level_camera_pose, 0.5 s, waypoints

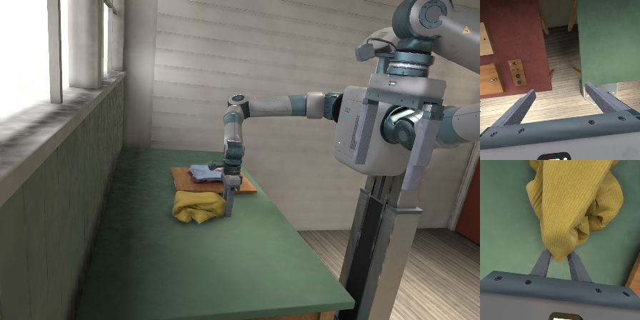R 17 578 1239, 0 100 0, -28 0 96, 39. L 281 150 577, 0 100 0, -28 0 96, 128. Base. Camera 590, 3 28 96, 99 -12 0
R504645560500600500472500596039 L570538394500600500472500596128 B500500500

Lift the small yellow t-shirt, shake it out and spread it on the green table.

R504645560500600500472500596036
